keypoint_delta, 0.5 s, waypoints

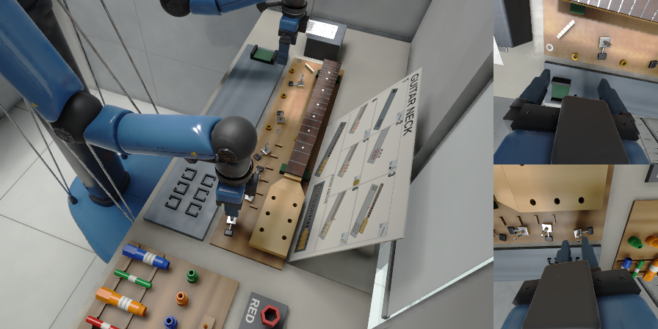R -5 659 355, 0 100 0, -20 0 -98, 24. L 145 654 884, 0 100 0, -33 0 -94, 94. Base. Camera 742, 3 82 57, 100 -3 0

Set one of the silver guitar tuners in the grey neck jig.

R496547496499500499499500499 L500500500 B500500500
